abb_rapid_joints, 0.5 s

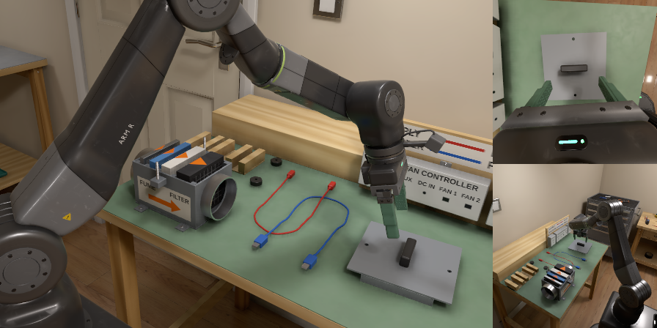R joints 26 46 71 -19 53 64, 568 -388 104, 6 -32 -94, -99 -17 0, 92. Torso joints 387. Base. Camera -202 -552 588, 74 48 -47, 56 -82 4
MoveAbsJ [26.5,45.7,70.8,-19.3,53.3,64.2], vmax, fine, tool0;
g_MoveTo 92.1;
Set_torso [386.7];
Set_base [0.0,0.0,0.0];

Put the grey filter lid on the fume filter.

MoveAbsJ [27.5,48.8,68.9,-20.6,52.6,67.1], vmax, fine, tool0;
